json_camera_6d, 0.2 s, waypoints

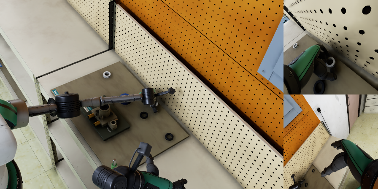R 66 207 937, 24 -19 95, 79 61 -8, 96, tips 15 -12 123, 21 106 124, 4 106 125, -13 107 122, -28 104 102. L 60 48 1645, 18 62 76, 18 74 -65, 30, tips 16 -16 107, 16 -78 107, 7 -43 74, -9 -40 66, -21 -39 59. Base. Camera 1261, 8 -67 -74
{"right": {"position": [0.066, 0.207, 0.937], "rotation": [0.566, -0.770, -0.294, 0.789, 0.609, -0.078], "gripper": 0.096, "thumb": [0.015, -0.012, 0.123], "index": [0.021, 0.106, 0.124], "middle": [0.004, 0.106, 0.125], "ring": [-0.013, 0.107, 0.122], "little": [-0.028, 0.104, 0.102]}, "left": {"position": [0.060, 0.048, 1.645], "rotation": [0.967, -0.254, -0.026, 0.177, 0.740, -0.649], "gripper": 0.030, "thumb": [0.016, -0.016, 0.107], "index": [0.016, -0.078, 0.107], "middle": [0.007, -0.043, 0.074], "ring": [-0.009, -0.040, 0.066], "little": [-0.021, -0.039, 0.059]}, "base": [0.000, 0.000, 0.000]}

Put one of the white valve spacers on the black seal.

{"right": {"position": [0.066, 0.207, 0.937], "rotation": [0.566, -0.770, -0.294, 0.789, 0.609, -0.078], "gripper": 0.096, "thumb": [0.015, -0.012, 0.123], "index": [0.021, 0.106, 0.124], "middle": [0.004, 0.106, 0.125], "ring": [-0.013, 0.107, 0.122], "little": [-0.028, 0.104, 0.102]}, "left": {"position": [0.059, 0.049, 1.645], "rotation": [0.967, -0.252, -0.033, 0.169, 0.735, -0.656], "gripper": 0.030, "thumb": [0.015, -0.016, 0.107], "index": [0.016, -0.077, 0.107], "middle": [0.007, -0.043, 0.074], "ring": [-0.010, -0.040, 0.065], "little": [-0.021, -0.039, 0.059]}, "base": [0.000, 0.000, 0.000]}
